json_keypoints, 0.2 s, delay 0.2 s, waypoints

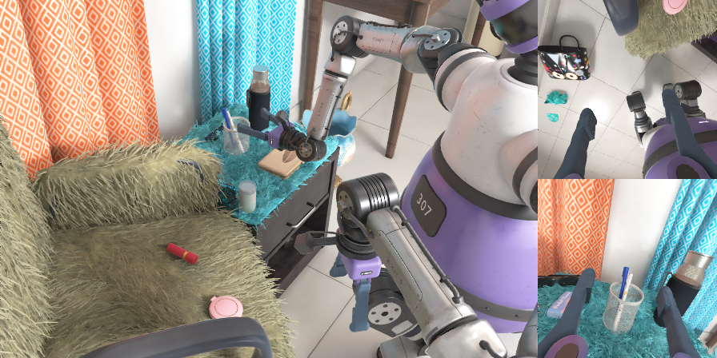R 392 -641 155, 65 -76 3, -76 -65 1, 94. L 376 177 329, 0 0 -100, 0 -100 0, 100. Camera 649 748 1054, -17 -77 -62, -98 19 4
{"right": {"points": [313.5, -550.1, 151.7, 434.8, -604.0, 154.2, 348.8, -678.1, 155.3]}, "left": {"points": [375.7, 177.1, 449.2, 375.7, 117.2, 329.2, 375.6, 237.2, 329.2]}}

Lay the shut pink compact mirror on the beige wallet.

{"right": {"points": [309.0, -500.9, 171.2, 432.0, -550.4, 165.3, 348.8, -627.5, 169.1]}, "left": {"points": [375.7, 177.3, 449.0, 375.7, 117.3, 329.0, 375.6, 237.3, 329.0]}}
